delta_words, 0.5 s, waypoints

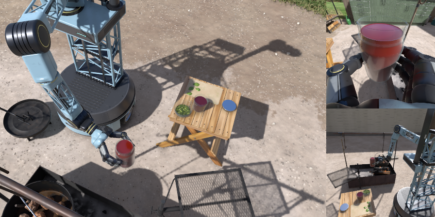R -98 1243 564, 81 31 -50, -52 0 -85, 85, tips 0 -56 176, 30 51 178, 0 53 178, -30 51 178. Camera 1937, 6 83 56, 100 -7 0

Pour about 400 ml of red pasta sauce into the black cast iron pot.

R left 118 down 7 near 47 cw 15 close 14t500530495i500483498m500481498r500482498
